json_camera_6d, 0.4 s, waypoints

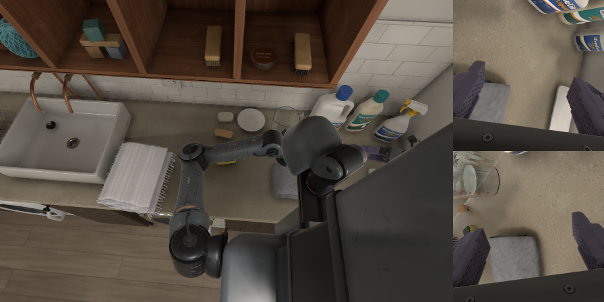R 607 9 961, -59 -15 80, 72 35 60, 94. L 354 -5 969, 65 -9 76, 71 -27 -64, 94. Base. Camera 1026, 0 -44 -90
{"right": {"position": [0.607, 0.009, 0.961], "rotation": [0.365, -0.926, 0.096, 0.722, 0.347, 0.598], "gripper": 0.094}, "left": {"position": [0.354, -0.005, 0.969], "rotation": [-0.265, -0.958, 0.113, 0.714, -0.273, -0.645], "gripper": 0.094}, "base": [0.000, 0.000, 0.000]}

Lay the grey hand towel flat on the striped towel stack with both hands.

{"right": {"position": [0.607, 0.008, 0.961], "rotation": [0.364, -0.926, 0.096, 0.723, 0.346, 0.598], "gripper": 0.094}, "left": {"position": [0.354, -0.006, 0.969], "rotation": [-0.264, -0.958, 0.113, 0.713, -0.273, -0.645], "gripper": 0.094}, "base": [-0.015, 0.023, 0.000]}
